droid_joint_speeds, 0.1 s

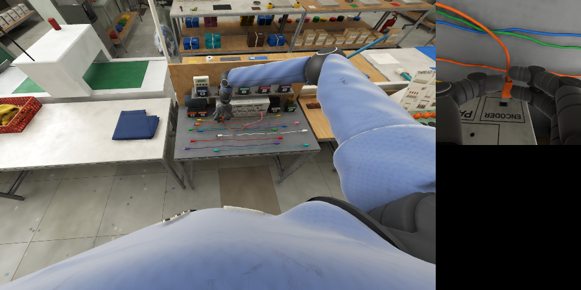R joints 81 22 -111 79 -60 -8 54, 856 -92 38, 10 3 -99, -5 100 2, 5, tips 0 -16 158, 15 8 160, -15 13 159. Torso joints 877. Base. Camera 128 -10 877, 52 -3 -86, -6 -100 0

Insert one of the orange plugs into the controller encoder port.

[-0.01, -0.03, 0.00, -0.07, 0.01, 0.02, -0.04, 1.00, 0.000, 0.000, 0.000, 0.000, 0.000, 0.000, 0.000, 0.000, 0.000, 0.000, 0.000, 0.000, 0.00]
